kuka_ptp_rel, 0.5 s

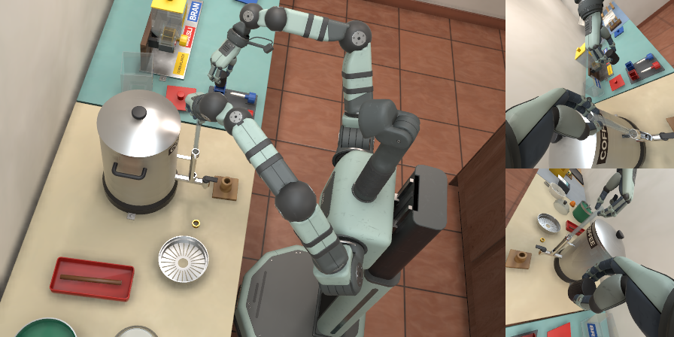R joints 164 39 17 86 24 -59 -78, 501 -294 339, 0 0 -100, 58 81 0, 26, tips 12 19 105, 20 57 105, 5 59 105, -8 36 47. L joints 147 -3 49 64 20 -52 -38, 523 -92 387, 0 0 -100, -57 83 0, 8, tips 13 -28 104, 20 -50 106, 5 -47 105, -8 -34 53. Torso joints 643. Base. Camera 392 804 1612, -3 -54 -84, -97 -19 15

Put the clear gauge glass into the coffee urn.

R: PTP_REL {A1 -0.06, A2 0.02, A3 -0.03, A4 -0.09, A5 -0.03, A6 -0.05, A7 -0.04}
R: GRIP(11.4)
R: SET_thumb({thumb_x 0.4, thumb_y 0.1, thumb_z 0.1})
L: PTP_REL {A1 -1.85, A2 6.60, A3 0.87, A4 15.19, A5 -2.22, A6 14.05, A7 0.25}
L: GRIP(0.0)
